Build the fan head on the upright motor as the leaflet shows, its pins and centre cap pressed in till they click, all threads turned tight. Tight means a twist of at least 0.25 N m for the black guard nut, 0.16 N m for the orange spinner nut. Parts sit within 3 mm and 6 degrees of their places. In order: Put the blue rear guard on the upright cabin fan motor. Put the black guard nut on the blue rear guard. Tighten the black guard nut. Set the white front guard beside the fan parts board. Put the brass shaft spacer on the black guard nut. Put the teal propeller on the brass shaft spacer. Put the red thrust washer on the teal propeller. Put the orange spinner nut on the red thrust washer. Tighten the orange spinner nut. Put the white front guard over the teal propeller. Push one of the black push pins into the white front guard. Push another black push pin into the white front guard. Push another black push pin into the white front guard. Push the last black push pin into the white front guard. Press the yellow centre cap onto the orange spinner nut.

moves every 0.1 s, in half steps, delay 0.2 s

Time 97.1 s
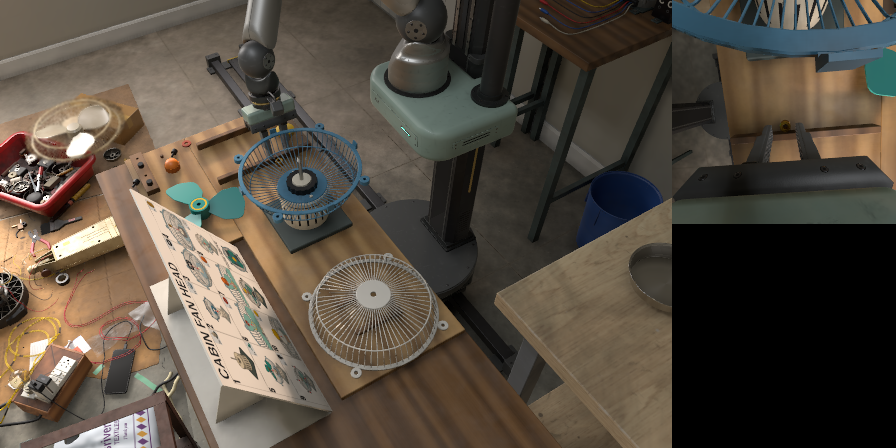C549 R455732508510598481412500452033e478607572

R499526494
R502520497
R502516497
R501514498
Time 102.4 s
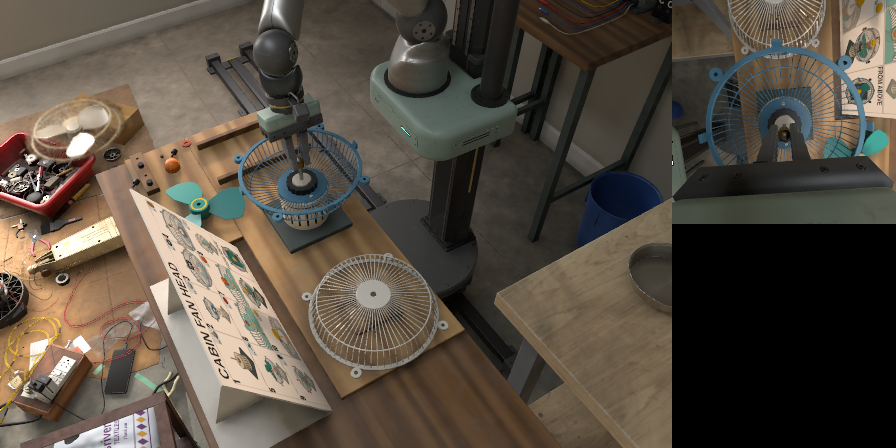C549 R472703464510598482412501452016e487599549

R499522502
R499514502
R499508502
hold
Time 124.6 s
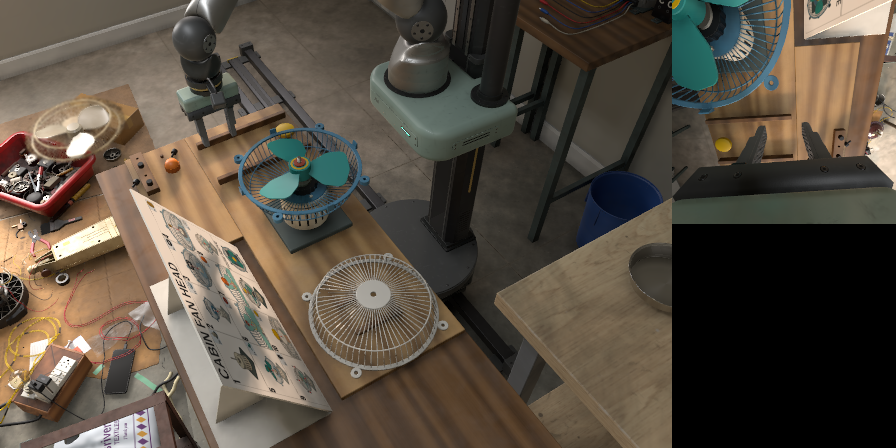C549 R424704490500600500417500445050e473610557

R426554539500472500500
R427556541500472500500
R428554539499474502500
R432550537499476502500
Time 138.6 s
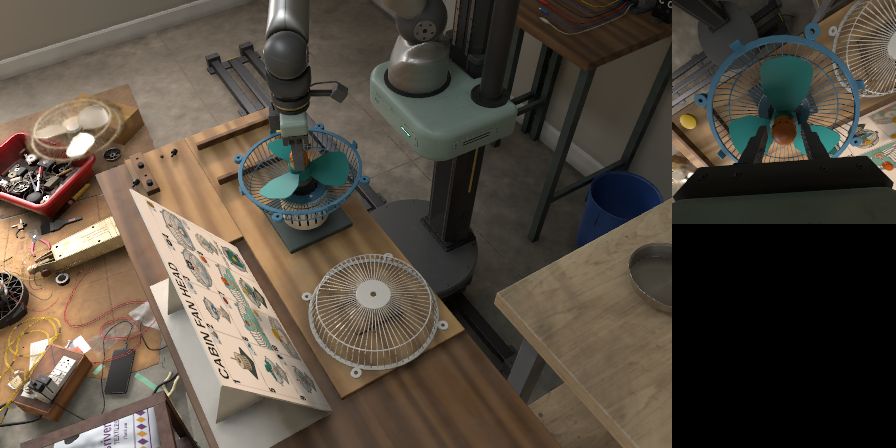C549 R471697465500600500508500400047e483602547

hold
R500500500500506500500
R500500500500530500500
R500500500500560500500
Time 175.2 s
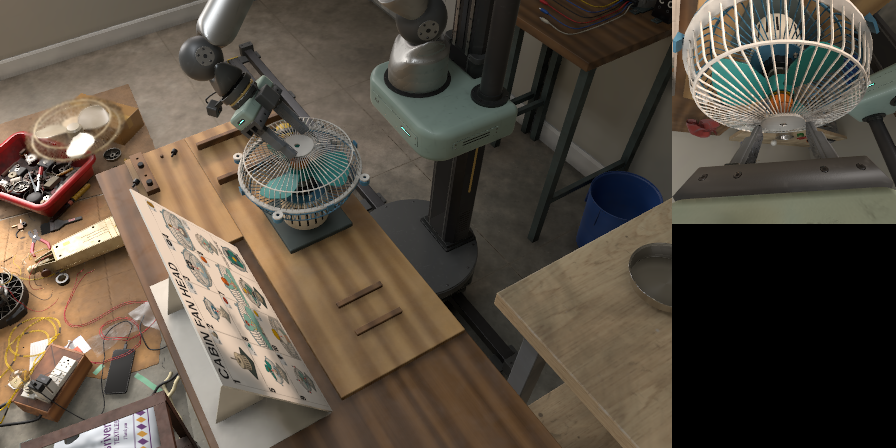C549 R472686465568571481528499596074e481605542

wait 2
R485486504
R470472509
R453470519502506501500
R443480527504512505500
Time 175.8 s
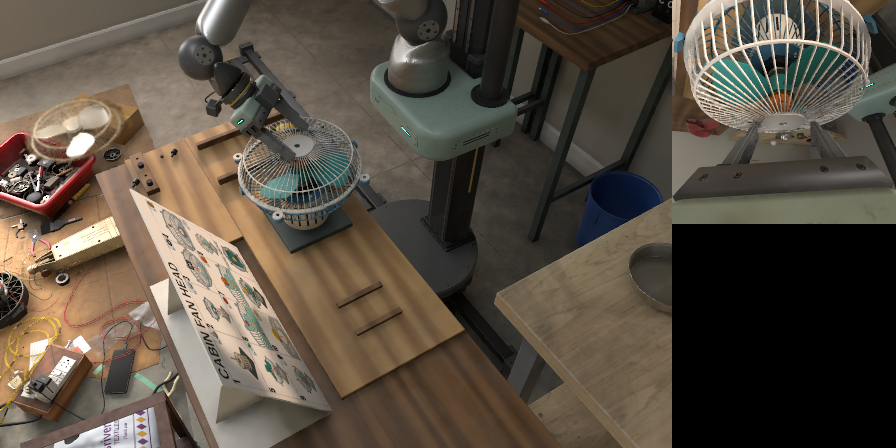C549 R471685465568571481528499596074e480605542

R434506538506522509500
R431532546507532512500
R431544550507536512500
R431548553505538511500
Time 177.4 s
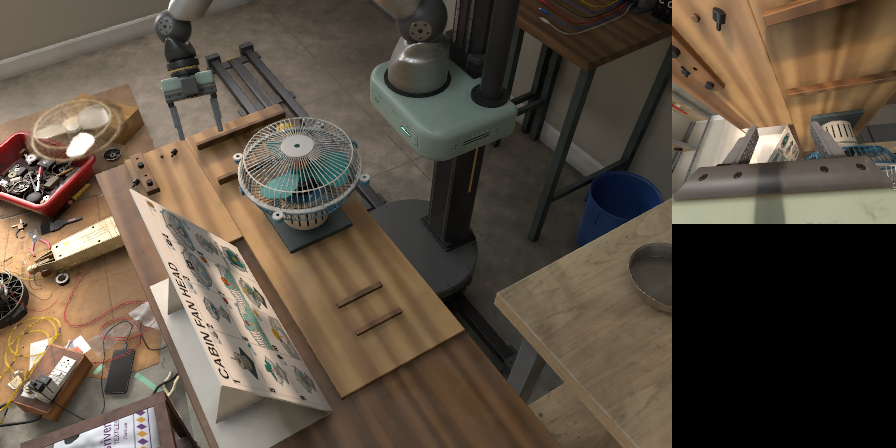C549 R410714506514577438596504526074e469614568

R432542551483536496500
R435540548483534496500
R448540538486526496500
R466540526491516496500
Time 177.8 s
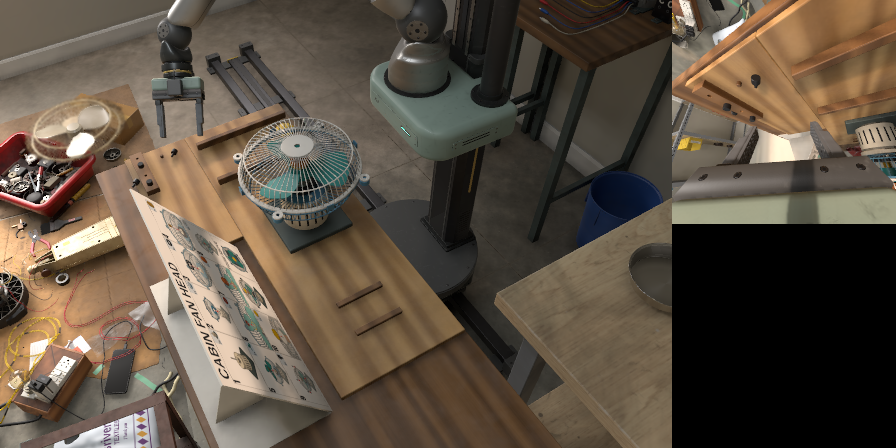C549 R395723517497569428600503498074e463625579

R484534513494508498500
R492524504497504501500
R497514501
hold
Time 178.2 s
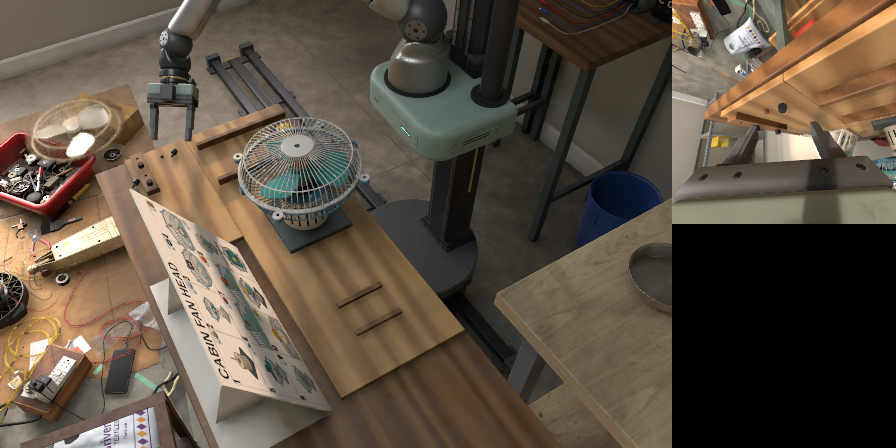C549 R389730522491564424599500488074e460632582

hold
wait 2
R501500498500500500460
R501500498500500500460
R500500500500500500460
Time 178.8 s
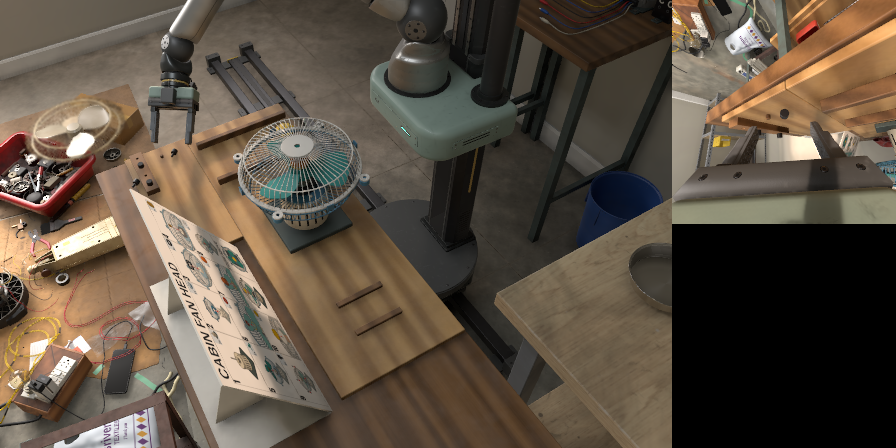C549 R389732522490564424599500487074e459633583

R500500500500500500484
hold
hold
R502506501
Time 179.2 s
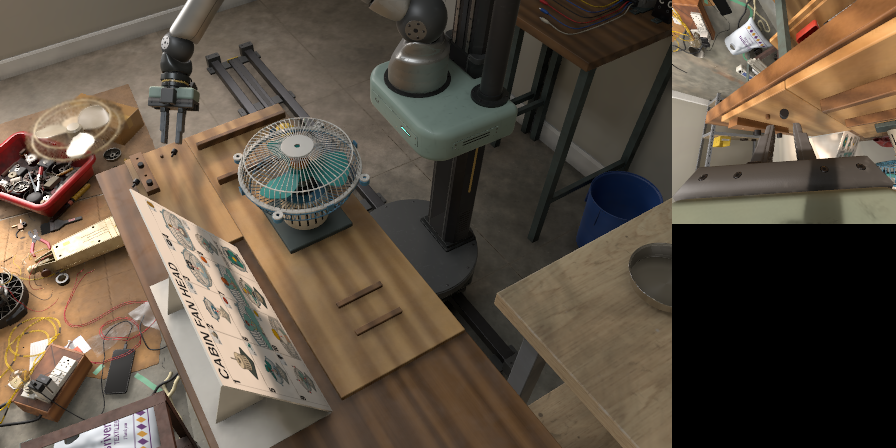C549 R389732522490564424599500487026e459633583

R503516499
R504522498
R501520498
R500516500
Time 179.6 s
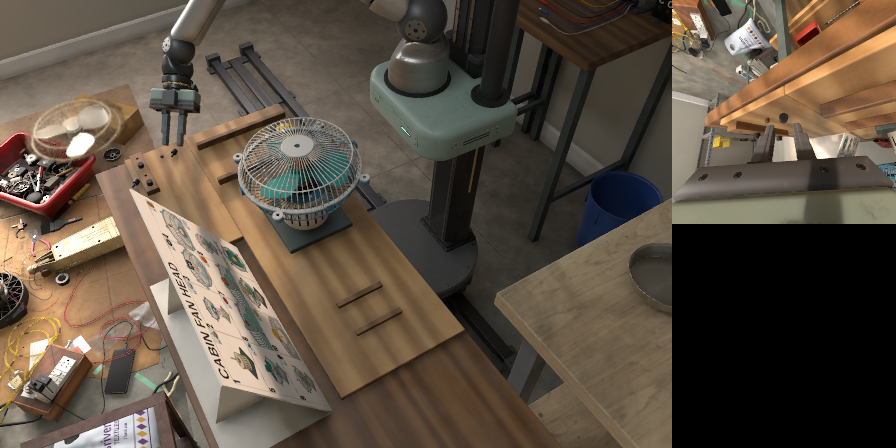C549 R389735522490564424599500487026e458635583

R500514500
R500510500
hold
hold
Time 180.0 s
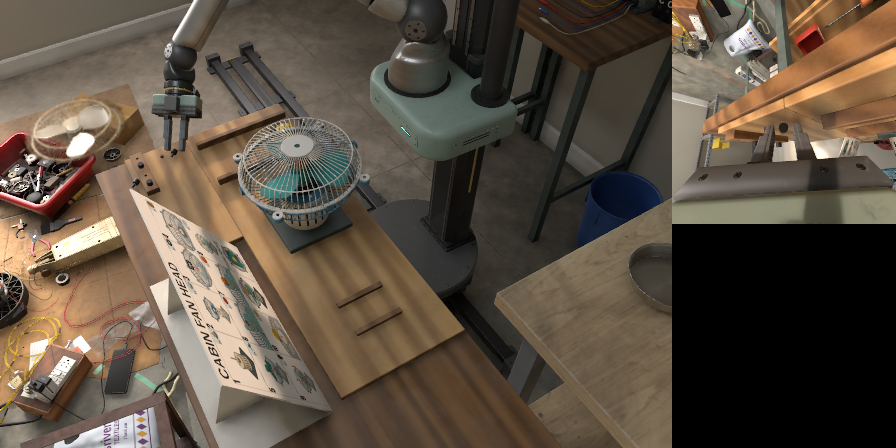C549 R389738522490564424599500487026e457637584

hold
R500500500500500500475
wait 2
R500500500
R500490500
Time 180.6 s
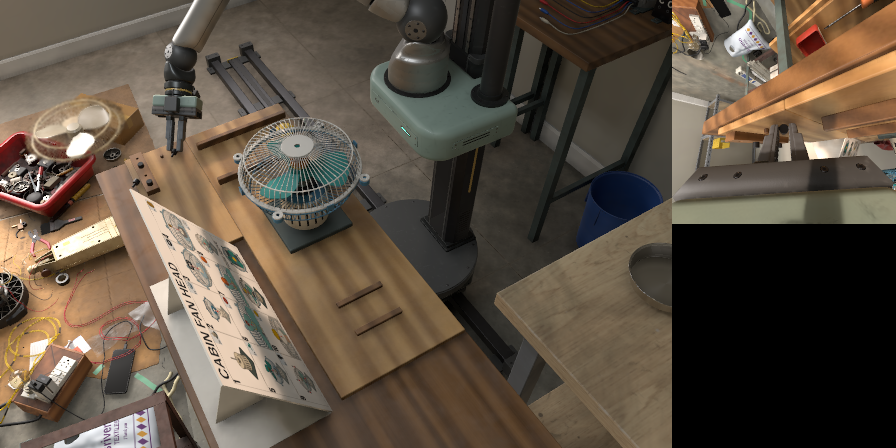C549 R389738522490564424599500487013e457637584

R500470500
R505448496
R514432490
R526424483
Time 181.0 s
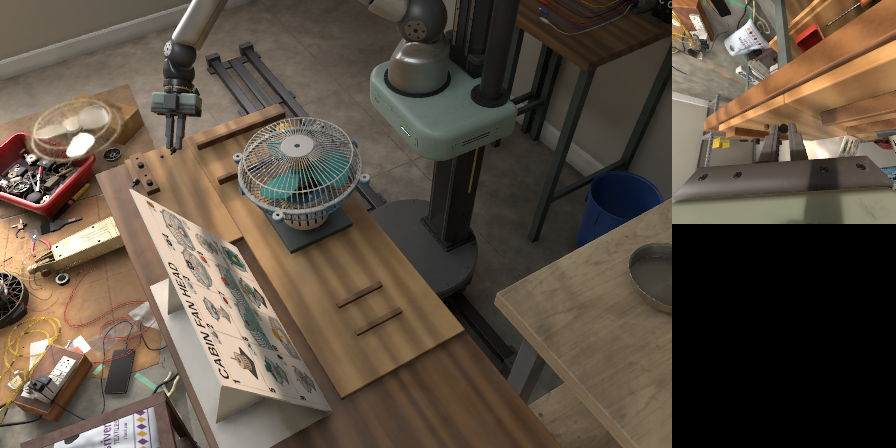C549 R389734522490564424599500487012e459632583

R538422475
R551426467
R563432460e554434491
R569438457502500501500
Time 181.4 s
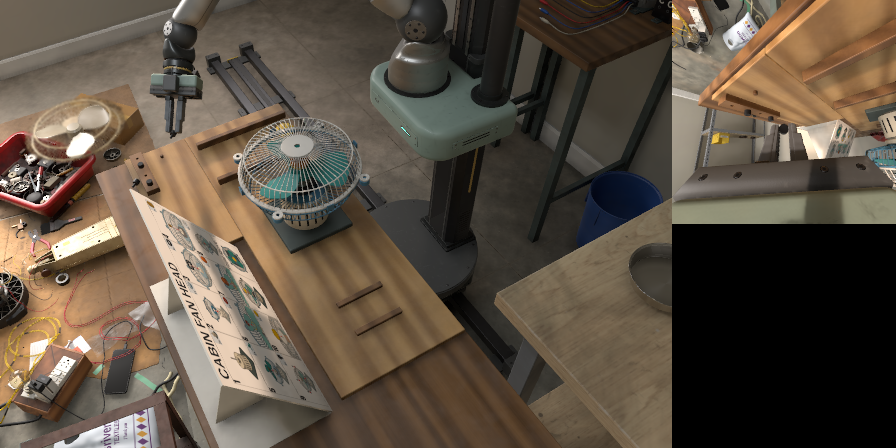C549 R396717517490564424599500487012e469618580

R569442457504498505500
R568444456508494510500
R568448459513492516500
R568454459521488523500
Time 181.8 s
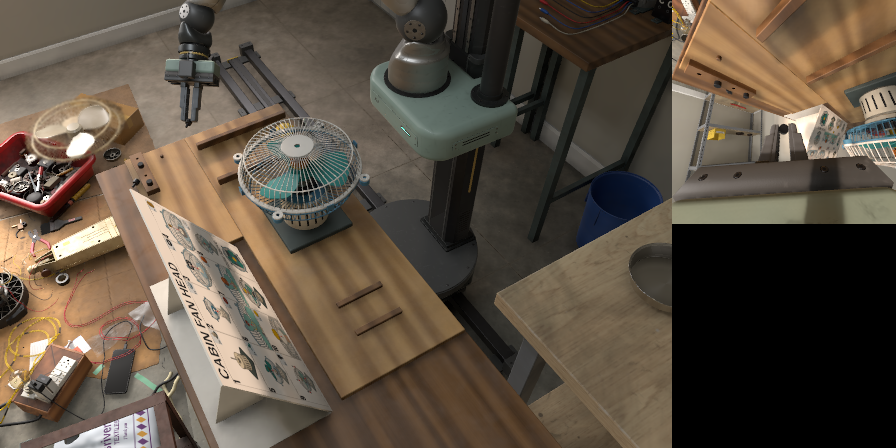C549 R409705509489565425599502487012e479607577

R567458458527484528500
R564460461531480533500
R566464462538476537500
R565468464544474539500
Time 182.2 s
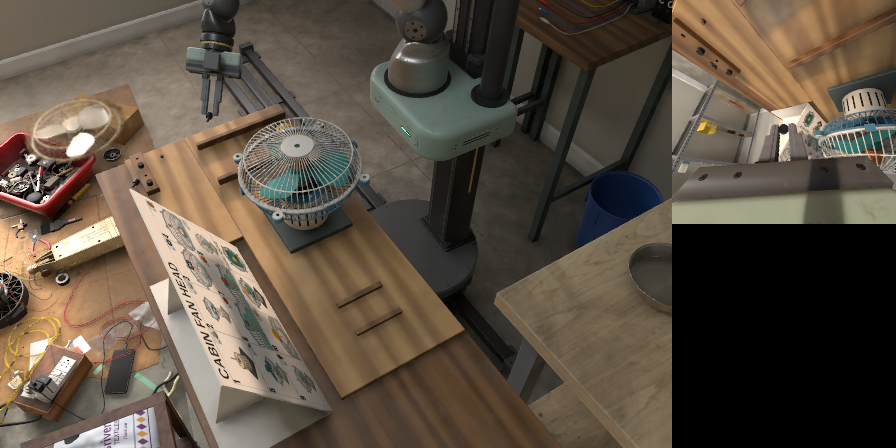C549 R426694499482575436597523500012e502591565

R565468464548472539500
R563468467548470537500
R559468469547470531500
R556470470548470529500
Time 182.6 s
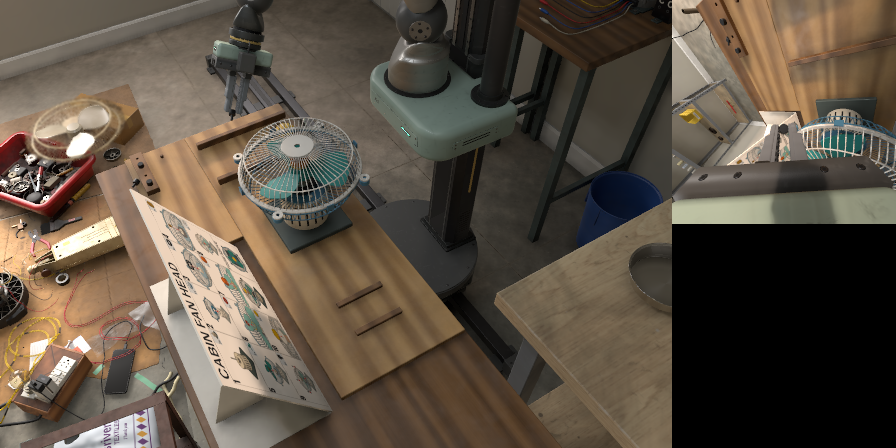C549 R440686491469585458583546531012e524584554

R558466467550470529500
R561464466554468527500
R560464468558468524500
R561464466557470523500
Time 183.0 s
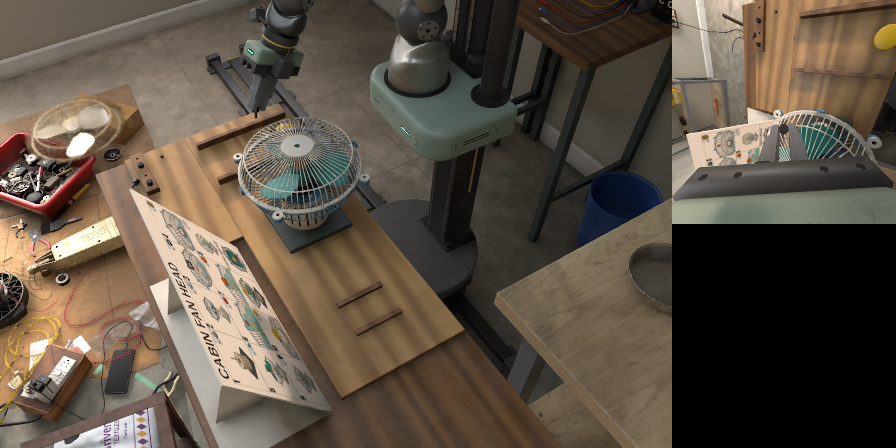C549 R452680485458588478564546561012e533583552

R564470466553474518500
R566480462549476513500
R567492461541480511500
R571504458532486507500
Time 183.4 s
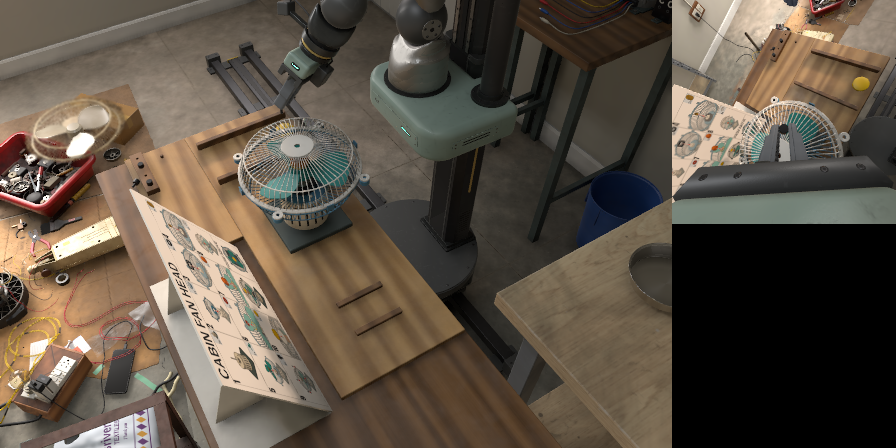C549 R468672477444583506539520590012e531584547

R574518458522490503500
R573530455515494503500
R575540452
R574548453
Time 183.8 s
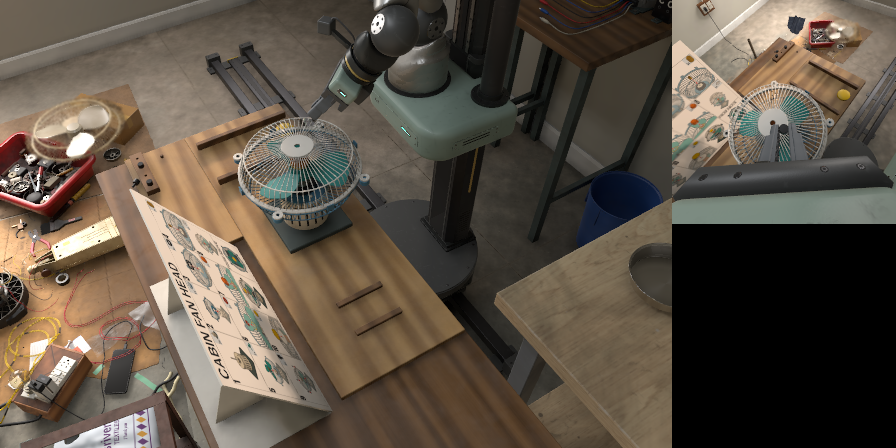C549 R482673469439578516529503596012e523586539

R565554459501500498500
R554556466
R534556477
R519550489
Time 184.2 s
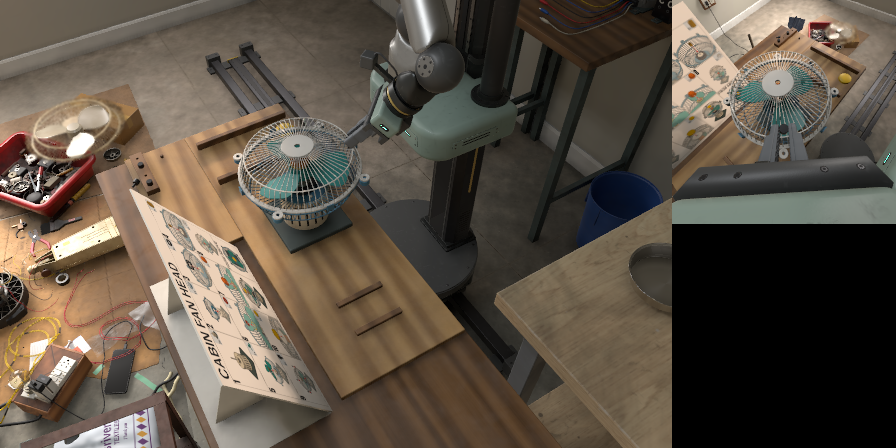C549 R498683459438576518528500596012e516592524

R507540497
R501528498
hold
hold
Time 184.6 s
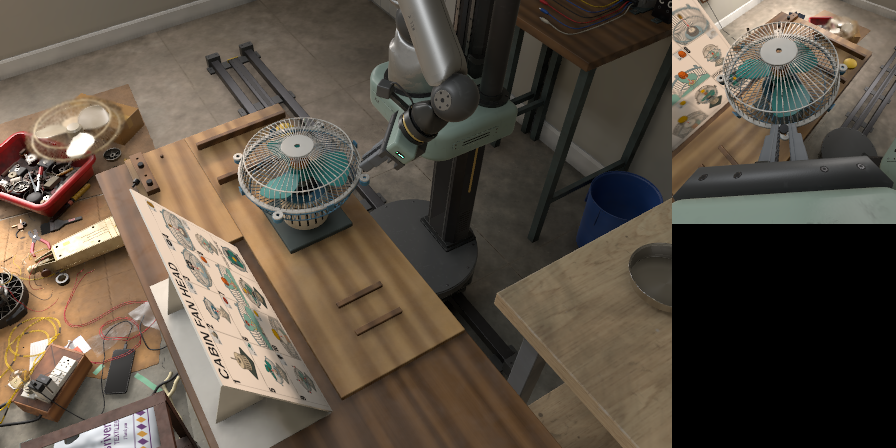C549 R503694456438576518528499596012e513598514

hold
hold
hold
R501506503
R501510506
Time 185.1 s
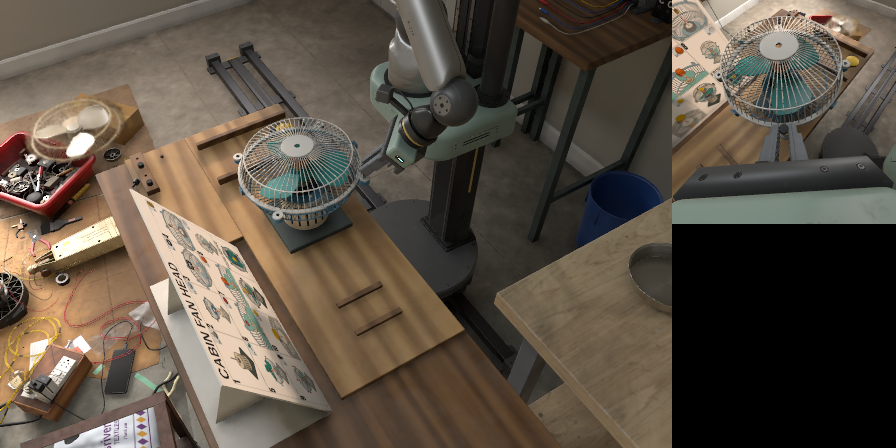C549 R503695456438577518528499596013e513598514

R501510506
R501508503
R500506500
R500506500
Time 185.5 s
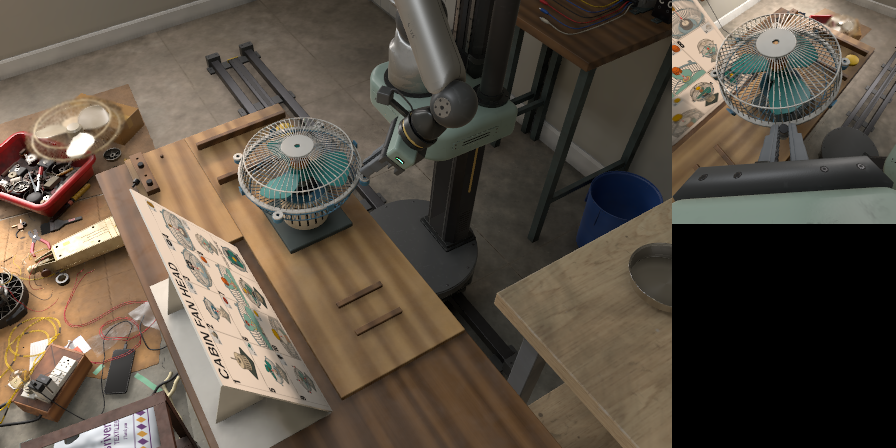C549 R503697457438577518528499596013e513598514

hold
R498502499
hold
hold
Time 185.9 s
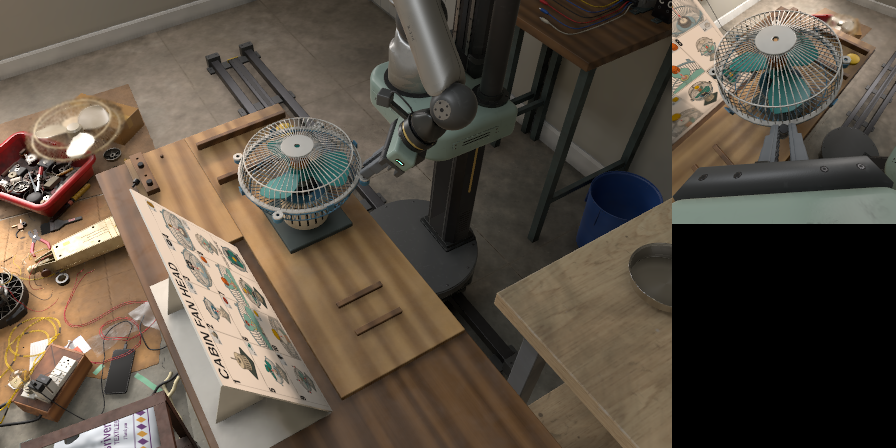C549 R503698457438577518528499596013e513599513

R500506500
R499510502
R499512502
R499516502e487508494
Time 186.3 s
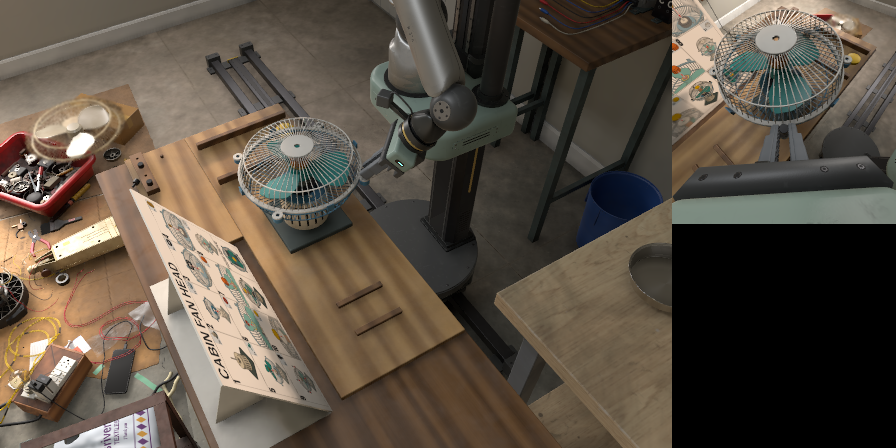C549 R503699456438576518528500596013e513599513

hold
hold
hold
hold
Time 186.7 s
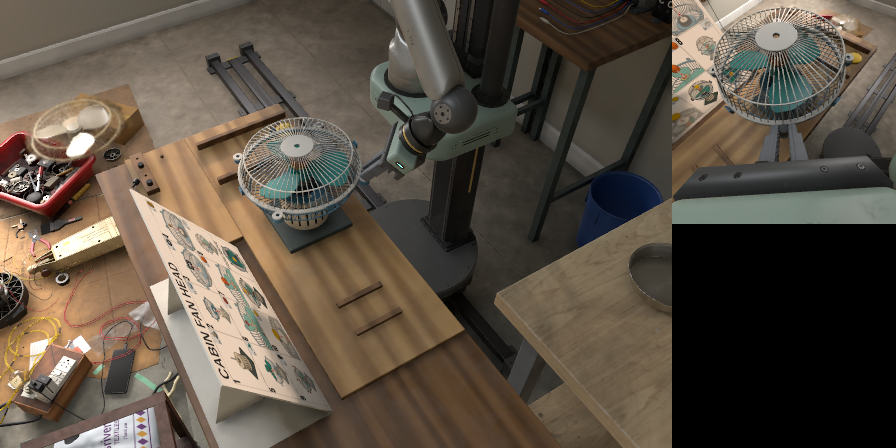C549 R503700456438576518528500596013e512600512

R499504502501500498512
R500500500500500500500
hold
hold
hold
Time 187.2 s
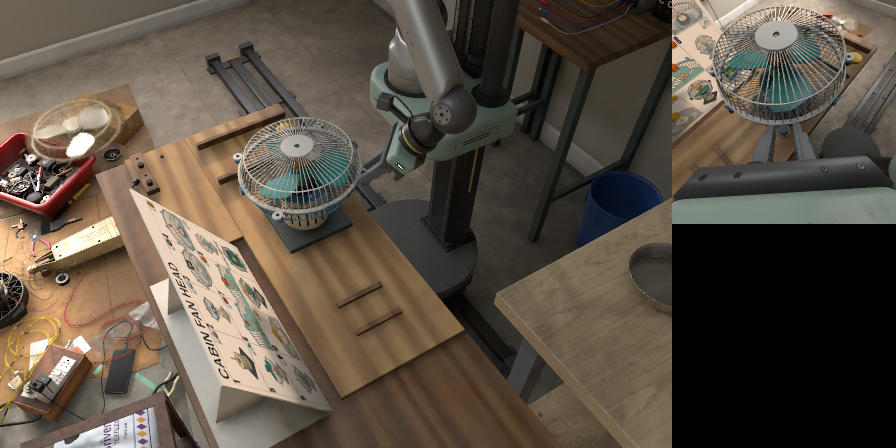C549 R503700456438576518528500596025e512600512

hold
hold
R500486500
R499474502
R493478503
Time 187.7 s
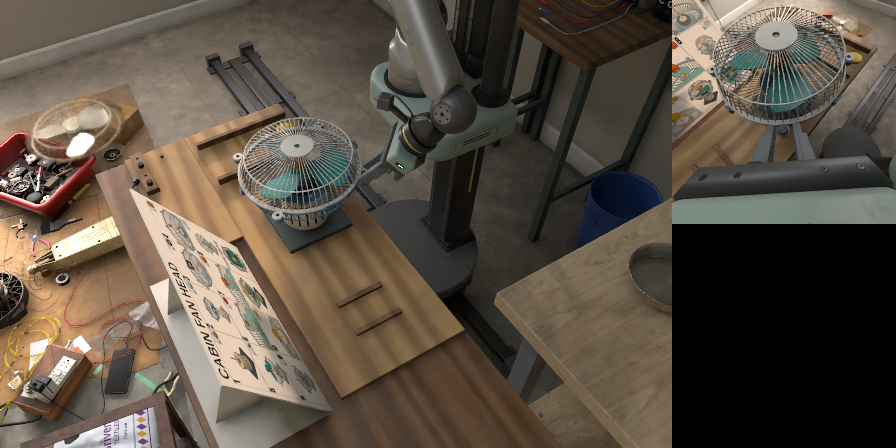C549 R503699456438576518528500596025e512599513

R488488504
hold
R497498501
hold
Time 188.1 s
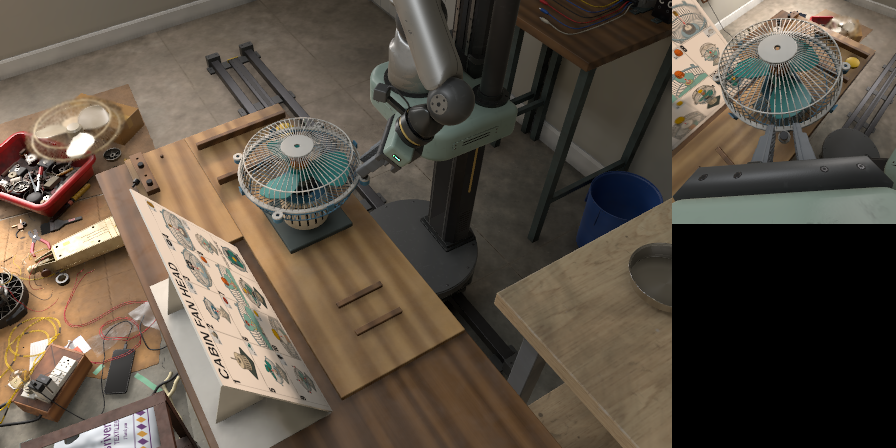C549 R501695457438576518528500596025e513597515

hold
R499500502500500500476
hold
hold
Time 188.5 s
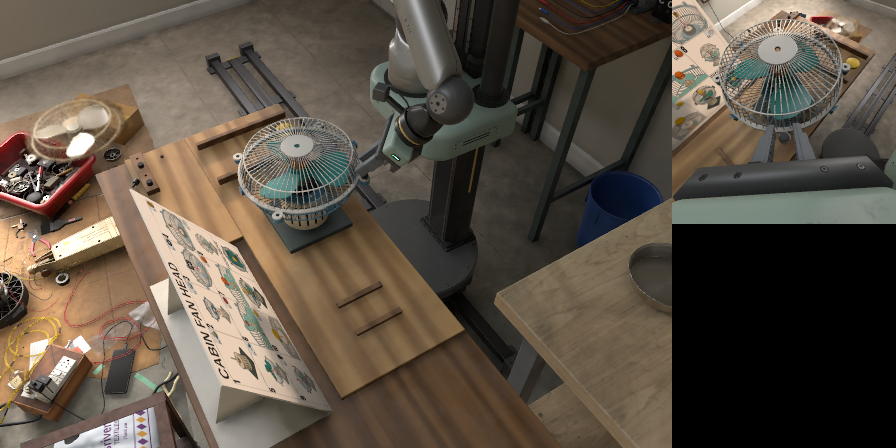C549 R501695457438576518528500596017e513597515

hold
R501502498
R501508498
R500514500
R499516502
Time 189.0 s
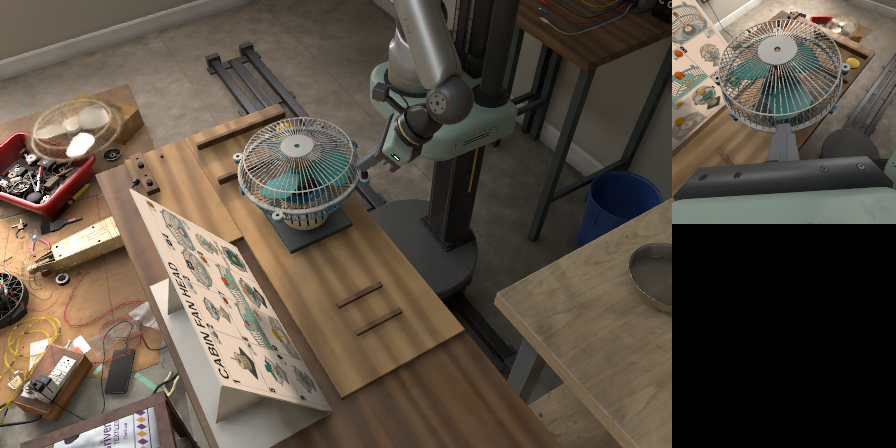C549 R501696457438576518528500596000e513598515

R497514501
R497518501
R496520502
R495522504
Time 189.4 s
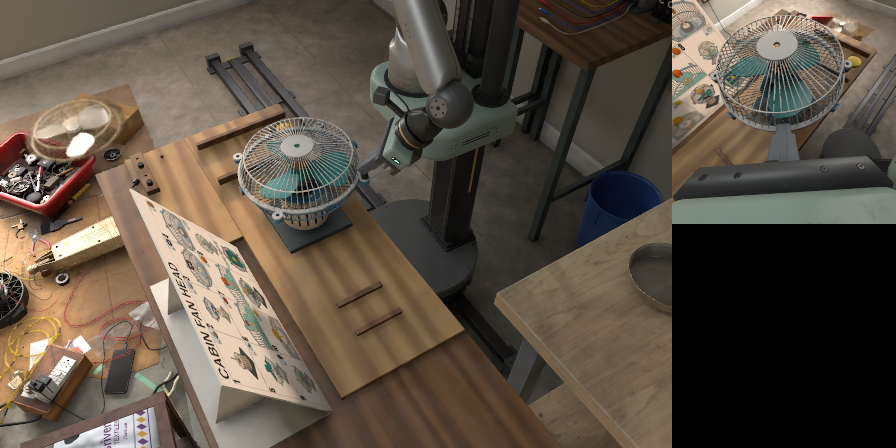C549 R501697457438576518527500596000e512598514

hold
hold
R496510502
R498500503
R499492502
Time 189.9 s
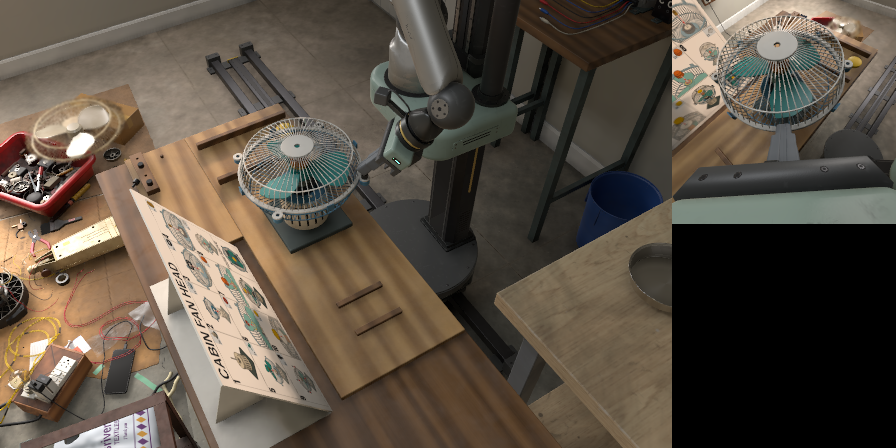C549 R501698457437576517527501596000e513598514

R500486500
hold
R500496500
hold
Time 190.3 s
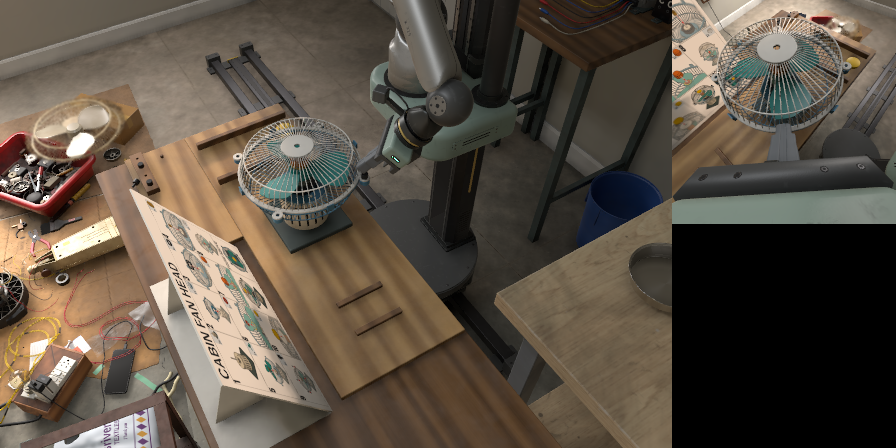C549 R501696457438576518527500596000e513597515

hold
hold
R499482502500500500528
R493460503
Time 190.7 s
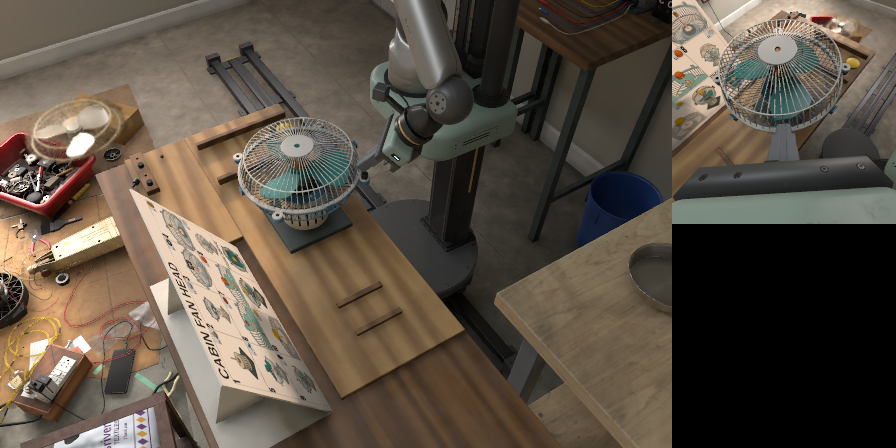C549 R501695457438576518527500596000e513597515

R473448508e505480539
R450446514
R427448523
R415454527
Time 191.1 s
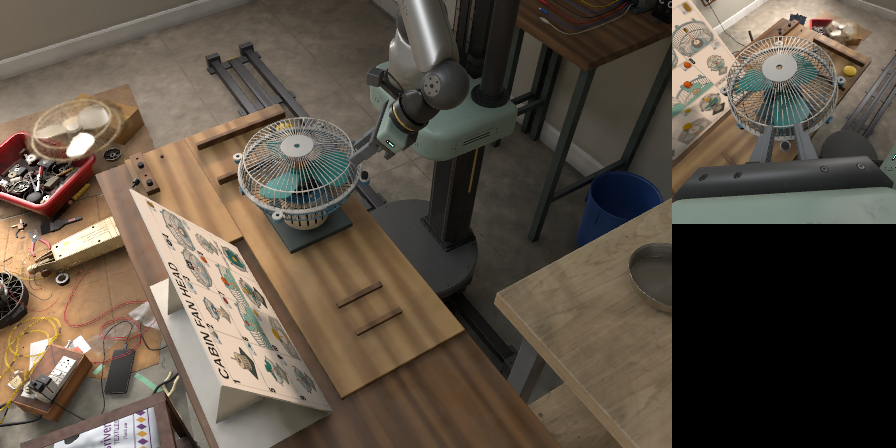C549 R497687458438576518527500596028e515594521

R410464527504494498500
R413472526509488494500
R421478524514480490500
R430488523519470486500
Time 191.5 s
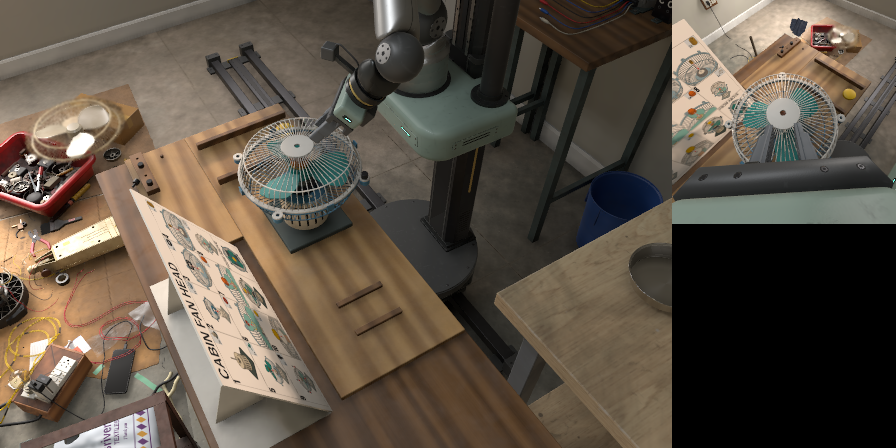C549 R476677464439577518523496597028e516589534

R439498519527458482500
R444506516532450478500e472504517
R447514515534444474500e465506517
R451516516535438473500e465508517
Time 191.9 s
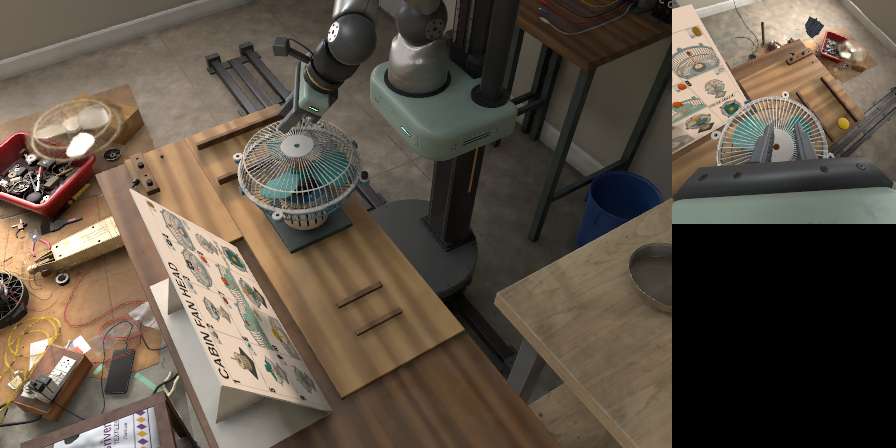C549 R462676468445582516492476597028e513589539

R454514515532434473500e462510518
R452516514529434474500
R451516516528432476500
R452516514527430474500
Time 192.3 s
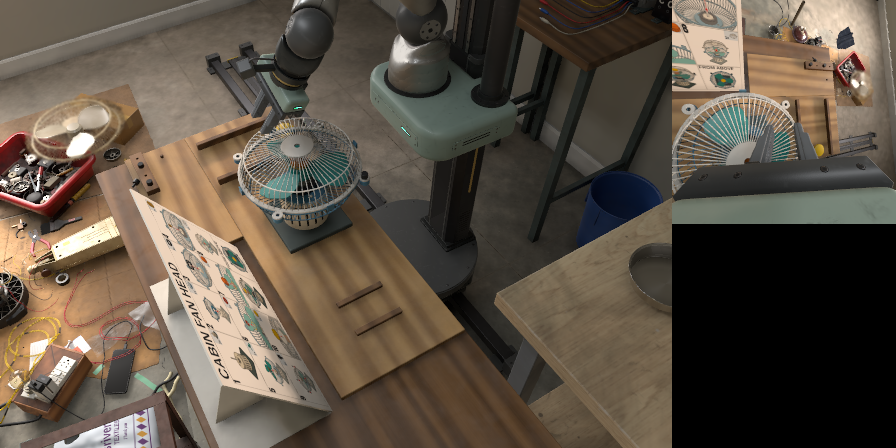C549 R451679472456589513444462573028e504591543

R452516514524432475500
R452516514523430477500e439528527
R454516515520428477500e437534530
R451514516517428478500e440536529
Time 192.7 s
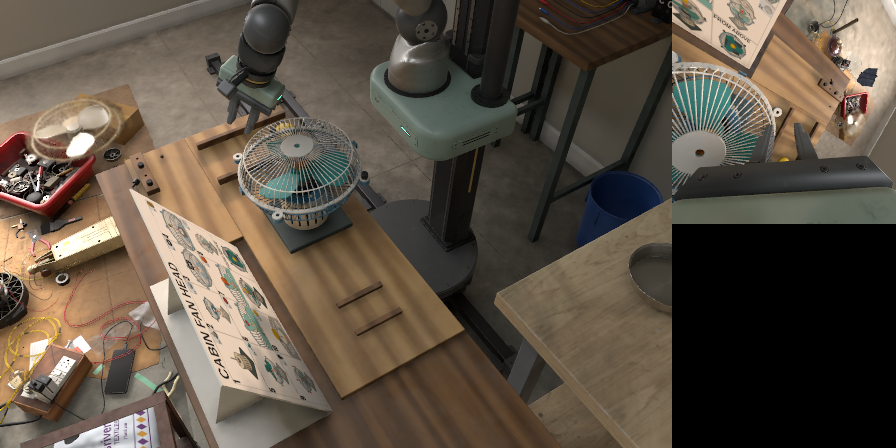C549 R442682474466593510413464533028e496594546

R452514514516428479500e440540529
R453514517513428480500
R451516516511426481500
R452516514508426481500
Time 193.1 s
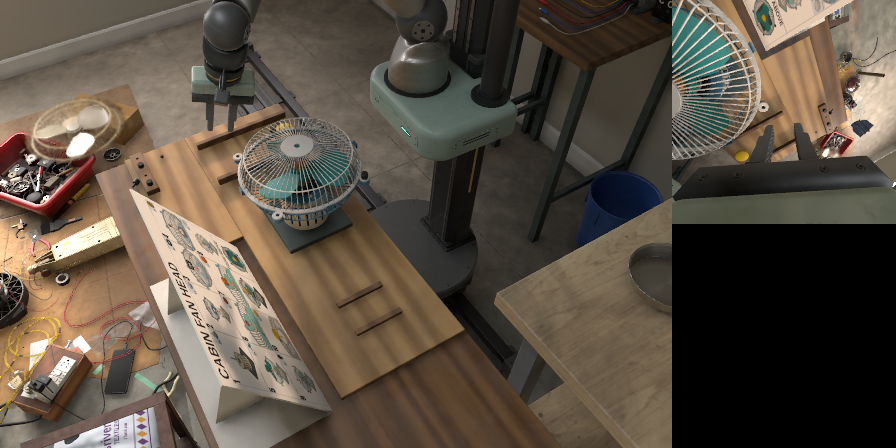C549 R430686478479598506406481471028e479605554

R453516512508426481500
R451516516505428482500e445560521
R448520516501434484500e449562519
R445526518499442487500e456558512
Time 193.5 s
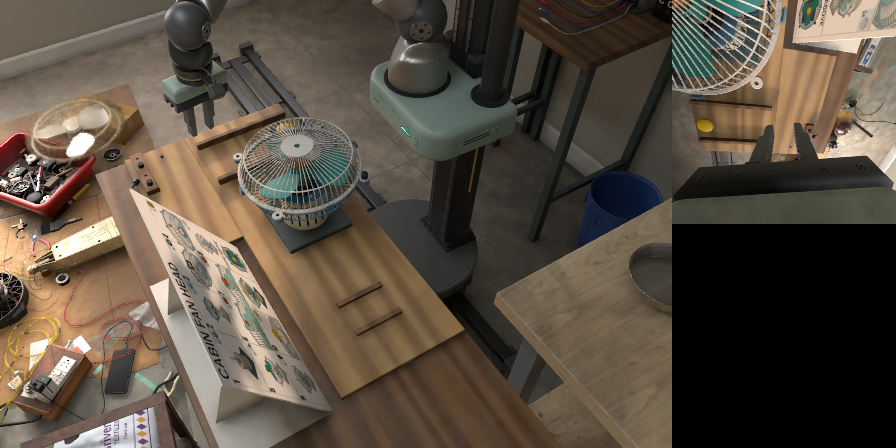C549 R420689481491600503434496425028e467617558

R440534518498452492500e461556505
R435540519500464493500e462558499
R428548522501476496500
R425554522499484497500
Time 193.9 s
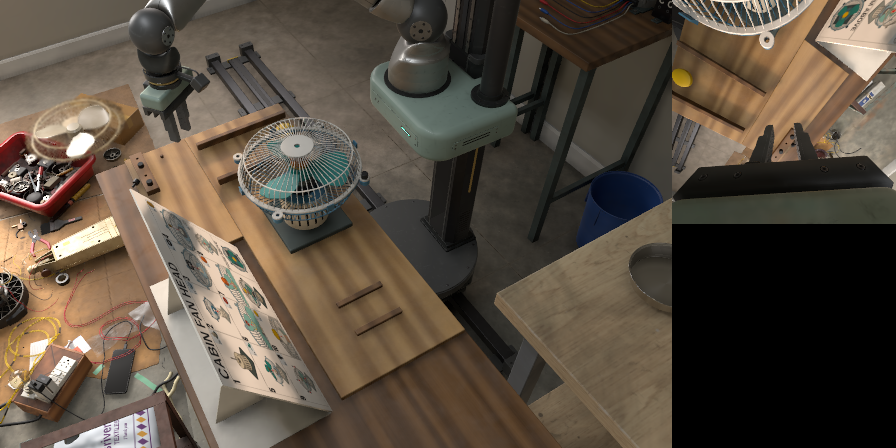C549 R408695485498600500463500407028e460626560

R423560526
R422564523
R432570519
R447574515
